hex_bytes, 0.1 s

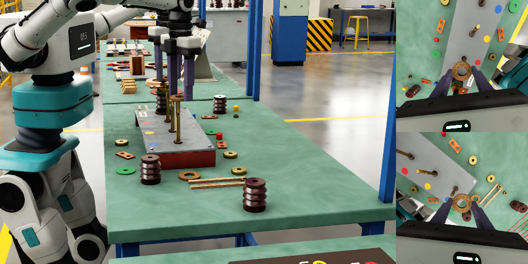R -48 318 1443, 0 100 0, 63 0 -78, 61. L -97 318 1730, 0 100 1, -81 1 -58, 60. Base. Camera 532, 0 28 96, 100 0 0

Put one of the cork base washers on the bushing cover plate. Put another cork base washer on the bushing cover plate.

8377818068077FD83496181E82480780080080097A800800800
